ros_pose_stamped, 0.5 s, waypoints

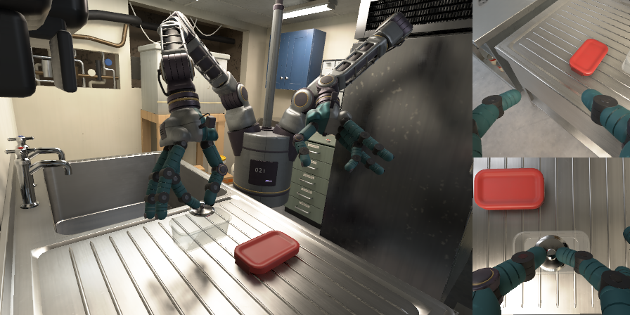R 875 -170 121, 29 29 -91, 71 -71 0, 15, tips 0 -23 231, 37 124 232, 0 20 234, -37 125 232. L 690 182 200, 77 -8 -64, -11 -99 -2, 99, tips 0 65 231, 37 -161 210, 0 -63 234, -37 -161 210. Camera 1473 -32 407, -96 -9 -27, -11 99 7
right_pose: {position: {x: 0.8750, y: -0.1703, z: 0.1210}, orientation: {x: -0.904, y: -0.373, z: -0.192, w: 0.079}}
right_gripper: {position: 0.0145}
right_thumb: {thumb_x: 0.0000, thumb_y: -0.0227, thumb_z: 0.2311}
right_index: {index_x: 0.0368, index_y: 0.1245, index_z: 0.2318}
right_middle: {middle_x: 0.0000, middle_y: 0.0201, middle_z: 0.2340}
right_ring: {ring_x: -0.0368, ring_y: 0.1250, ring_z: 0.2319}
left_pose: {position: {x: 0.6904, y: 0.1816, z: 0.2005}, orientation: {x: 0.903, y: -0.055, z: 0.425, w: 0.017}}
left_gripper: {position: 0.0994}
left_thumb: {thumb_x: 0.0000, thumb_y: 0.0649, thumb_z: 0.2314}
left_index: {index_x: 0.0368, index_y: -0.1608, index_z: 0.2097}
left_middle: {middle_x: 0.0000, middle_y: -0.0627, middle_z: 0.2345}
left_ring: {ring_x: -0.0368, ring_y: -0.1608, ring_z: 0.2097}

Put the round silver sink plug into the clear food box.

right_pose: {position: {x: 0.8735, y: -0.1688, z: 0.1075}, orientation: {x: -0.901, y: -0.380, z: -0.190, w: 0.083}}
right_gripper: {position: 0.0007}
right_thumb: {thumb_x: 0.0000, thumb_y: -0.0187, thumb_z: 0.2301}
right_index: {index_x: 0.0369, index_y: 0.1242, index_z: 0.2319}
right_middle: {middle_x: 0.0000, middle_y: 0.0141, middle_z: 0.2320}
right_ring: {ring_x: -0.0369, ring_y: 0.1230, ring_z: 0.2329}
left_pose: {position: {x: 0.6904, y: 0.1817, z: 0.2006}, orientation: {x: 0.903, y: -0.055, z: 0.426, w: 0.017}}
left_gripper: {position: 0.0996}
left_thumb: {thumb_x: 0.0000, thumb_y: 0.0653, thumb_z: 0.2314}
left_index: {index_x: 0.0369, index_y: -0.1652, index_z: 0.2055}
left_middle: {middle_x: 0.0000, middle_y: -0.0631, middle_z: 0.2345}
left_ring: {ring_x: -0.0369, ring_y: -0.1652, ring_z: 0.2055}
